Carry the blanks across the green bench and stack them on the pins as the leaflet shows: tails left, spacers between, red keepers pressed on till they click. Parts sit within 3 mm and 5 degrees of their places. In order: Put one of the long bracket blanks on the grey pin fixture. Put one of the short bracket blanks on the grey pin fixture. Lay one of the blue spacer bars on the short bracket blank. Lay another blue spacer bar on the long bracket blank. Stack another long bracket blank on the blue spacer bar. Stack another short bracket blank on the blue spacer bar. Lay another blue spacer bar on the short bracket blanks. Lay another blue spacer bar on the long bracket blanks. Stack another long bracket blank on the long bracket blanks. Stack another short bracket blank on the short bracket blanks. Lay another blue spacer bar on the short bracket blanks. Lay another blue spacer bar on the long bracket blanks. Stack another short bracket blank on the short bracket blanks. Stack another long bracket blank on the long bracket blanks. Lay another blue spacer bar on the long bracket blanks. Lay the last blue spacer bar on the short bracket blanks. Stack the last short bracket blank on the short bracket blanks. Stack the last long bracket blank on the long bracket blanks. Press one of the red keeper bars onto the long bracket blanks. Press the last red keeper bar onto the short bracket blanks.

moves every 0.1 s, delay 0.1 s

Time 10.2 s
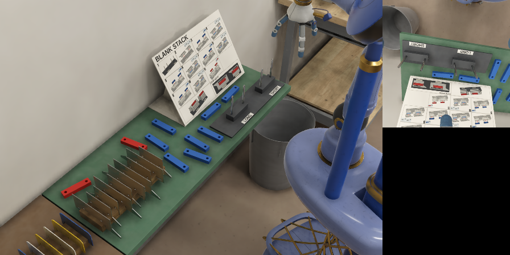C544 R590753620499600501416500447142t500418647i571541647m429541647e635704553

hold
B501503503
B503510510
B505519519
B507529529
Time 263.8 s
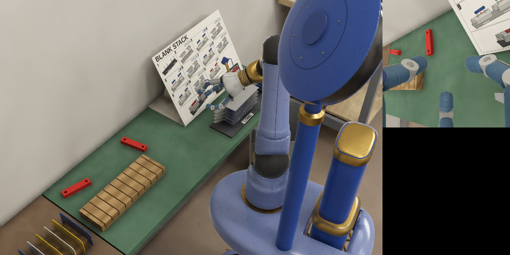C544 R510800599419558502558580517050t500467647i528517647m471517646e559708538

R457496490503487487500
R456496490504487487500
R456497490505487487500
R456499489505487487500
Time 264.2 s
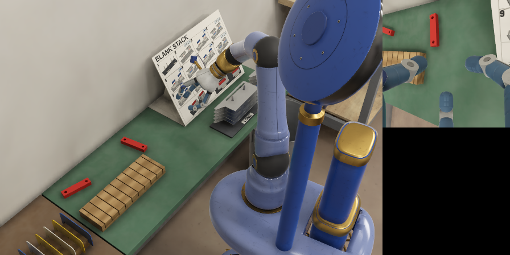C544 R489798593435575489568564536050t500467647i528517647m471517646e551708536

R456501489505487487500
R455502490505488487500
R456504489506488488500e477510513
R457509489506488488500
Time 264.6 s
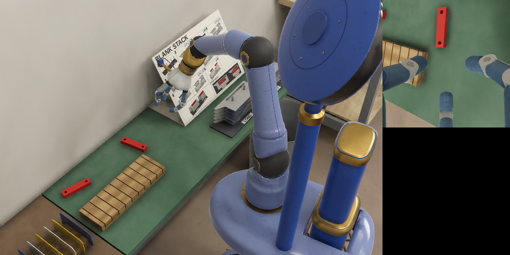C544 R472799589452586484571549551050t500467647i528517647m471517646e544710539

R459514490507488488500
R462521491507487488500
R467528491508487488500
R474534492508487489500
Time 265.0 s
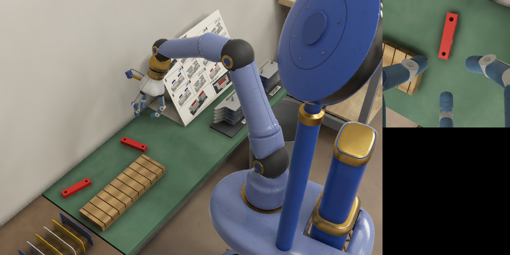C544 R455805584472595486567530568050t500467647i528517647m471517646e530717545

R479538493508487489500
R486539496508488490500
R492539497508488491500
R497532498507490493500
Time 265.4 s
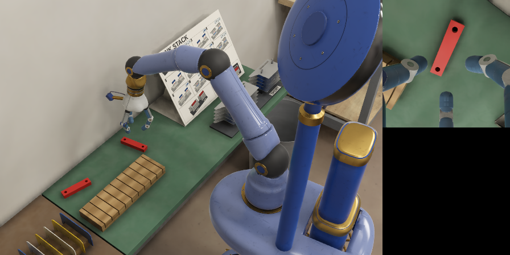C544 R446821582491599493555511583050t500467647i528517647m471517646e514727547

R499522499505493495500
R500511500503496497500
R501504500
hold
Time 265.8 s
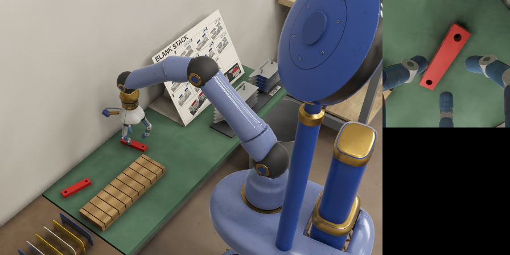C544 R445832582500600500546500589050t500467647i528517647m471517646e508732546

hold
R500501500
R500508500500501500500
R500515501t500503500i497498500m502499500
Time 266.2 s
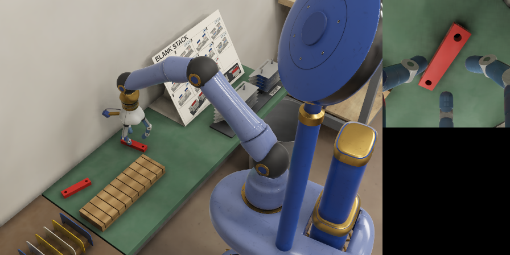C544 R445832582500600500546500589050t500467647i528517647m471517646e508732546

R500517501t500505500i495497500m504498500
R501515500t500505500i495497500m504498500
R501509499t500505500i495497500m504498500
Rt500505500i495497500m504498500
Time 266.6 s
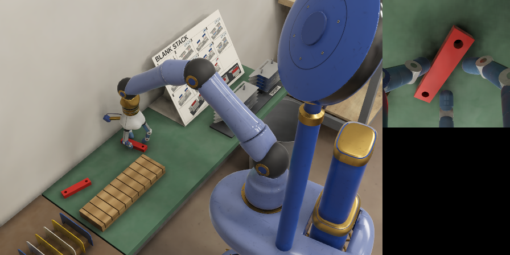C544 R445839582500600500547500588042t500471647i524515647m474515646e505735547

Rt500505500i495497500m504498500
Rt500505500i495497500m504497500
Rt500499500i499499499m504497500
Rt500499499m504497500
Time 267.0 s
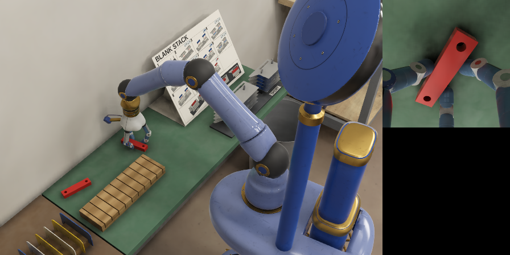C544 R445840582500600501547500588033t500475647i520512648m478513647e505735547

Rm505497500
Rm505497500
Rm505496500
Rm506496499
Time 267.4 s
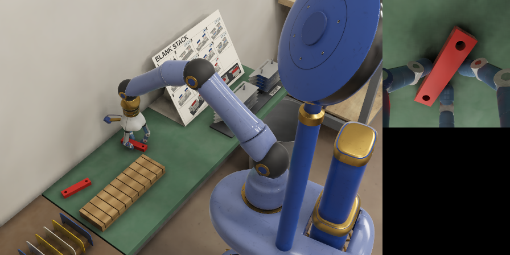C544 R445840582500600500547500588032t500473647i520512646m482511647e505735547

R500498500t500501500m506496499
R500490500m506495499
R500481500t500501500m506495499
R500475500m507495498
